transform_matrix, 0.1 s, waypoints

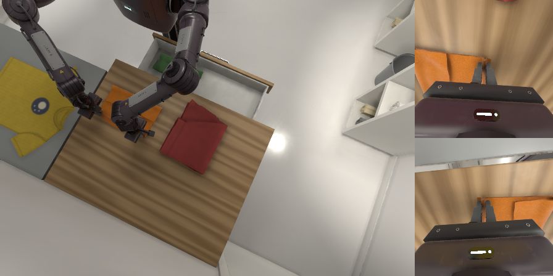R 538 -97 866, 1 0 -100, -100 0 -1, 7. L 547 143 866, 1 0 -100, 100 0 1, 7. Base. Camera 637 533 2011, -18 -8 -98, -42 91 0
right matrix: -0.002 -1.000 0.012 0.538 -1.000 0.002 0.002 -0.097 -0.002 -0.012 -1.000 0.866; gripper: 0.007
left matrix: 0.001 1.000 0.006 0.547 1.000 -0.001 -0.001 0.143 -0.001 0.006 -1.000 0.866; gripper: 0.007
base: 0.000 0.000 0.000

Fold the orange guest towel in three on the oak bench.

right matrix: 0.001 -1.000 0.005 0.533 -1.000 -0.001 -0.003 -0.098 0.003 -0.005 -1.000 0.863; gripper: 0.002
left matrix: 0.004 1.000 -0.001 0.540 1.000 -0.004 -0.007 0.144 -0.007 -0.001 -1.000 0.862; gripper: 0.002
